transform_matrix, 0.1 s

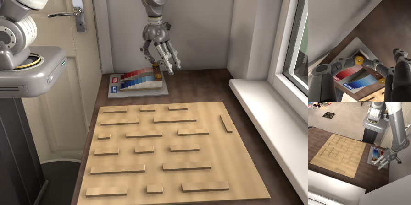R 500 285 73, 0 2 -100, 78 -63 -1, 19, tips 0 -23 158, 30 102 173, 0 19 160, -30 107 170. Camera 549 -877 548, -5 86 -50, 100 4 -2
matrix: 0.632 0.775 0.002 0.500 0.775 -0.631 0.025 0.285 0.020 -0.014 -1.000 0.073; gripper: 0.019; thumb: 0.000 -0.023 0.158; index: 0.030 0.102 0.173; middle: 0.000 0.019 0.160; ring: -0.030 0.107 0.170

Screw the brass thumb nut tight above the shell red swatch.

matrix: 0.506 0.862 -0.002 0.500 0.862 -0.506 0.025 0.286 0.020 -0.014 -1.000 0.073; gripper: 0.022; thumb: 0.000 -0.025 0.158; index: 0.030 0.103 0.172; middle: 0.000 0.021 0.160; ring: -0.030 0.108 0.170
